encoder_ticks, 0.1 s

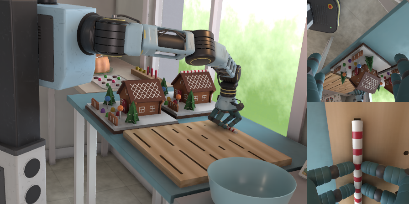R joints 86 41 -118 49 -72 65 36, 575 -398 835, 0 -1 -100, -86 50 0, 7, tips 19 -12 109, 19 12 110, -19 12 109, -19 -12 109. L joints 115 95 -107 121 -68 81 39, 383 308 1044, 11 -43 -90, 97 23 1, 112, tips 19 66 131, 19 -66 131, -19 -66 131, -19 66 131. Torso joints 718. Base. Camera -783 -903 1352, 82 50 -29, 54 -84 6
3021,2512,711,2608,1229,2788,2453,7,19,-12,109,19,12,110,-19,12,109,-19,-12,109,3356,3132,832,3428,1275,2966,2496,112,19,66,131,19,-66,131,-19,-66,131,-19,66,131,718,0,0,2048

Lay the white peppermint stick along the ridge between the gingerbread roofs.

3029,2515,710,2619,1226,2790,2460,0,19,-9,107,19,8,106,-19,8,106,-19,-8,106,3356,3132,832,3428,1275,2966,2496,112,19,66,131,19,-66,131,-19,-66,131,-19,66,131,718,0,0,2048
